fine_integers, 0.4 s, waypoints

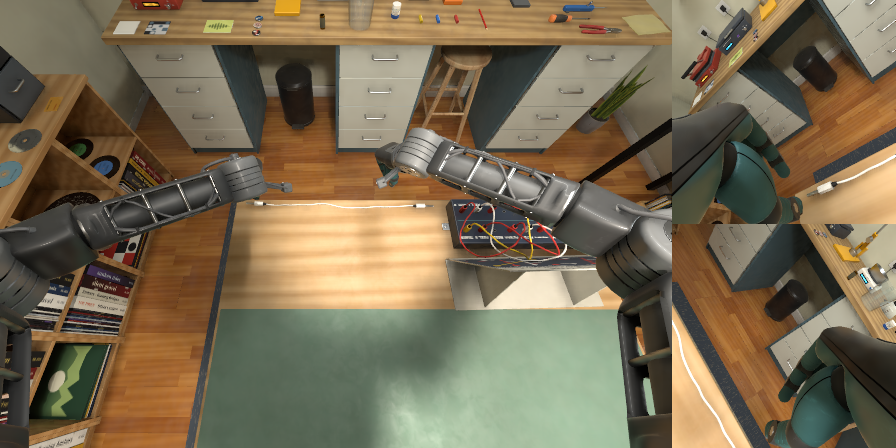R 642 -141 184, -2 -20 -98, 91 40 -10, 11, tips 15 28 124, 15 65 125, 7 44 74, -10 40 66. L 607 211 181, -3 19 -98, -99 -17 0, 12, tips 15 -28 124, 15 -66 125, 6 -43 74, -10 -41 66. Base. Head 0 65. Camera 221 0 796, 42 0 -91, 0 -100 0
64184,-14136,18409,16528,25423,-2728,1144,1529,2808,12421,1491,6544,12518,651,4360,7431,-1001,4006,6618,60679,21118,18118,-23018,19363,2206,1155,1493,-2783,12389,1532,-6554,12527,583,-4322,7408,-1001,-4058,6626,0,0,0,-10,11358

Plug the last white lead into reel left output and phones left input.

64702,-19945,12425,16663,20976,-6115,1256,1530,2792,12422,1462,6573,12515,642,4349,7441,-1002,3999,6668,63857,21865,12210,-19351,18211,5758,1241,1482,-2707,12393,1494,-6553,12516,570,-4351,7373,-1002,-4040,6680,1,-16,0,13,11350
